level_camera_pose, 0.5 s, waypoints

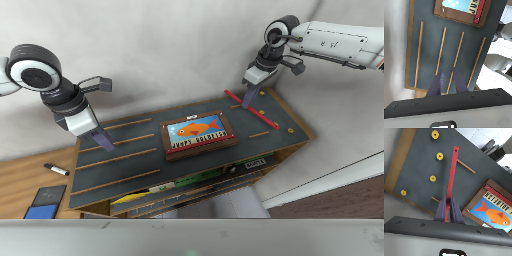R 220 412 417, -2 100 4, -76 1 -65, 12. L -267 400 229, 0 100 0, 61 0 -80, 30. Base. Head 0 54. Camera 487, 0 81 58, 100 0 0
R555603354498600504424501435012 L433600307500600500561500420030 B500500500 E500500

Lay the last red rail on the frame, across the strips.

R524602345499600501475501403000 L433600307500600500560500420030 E499500
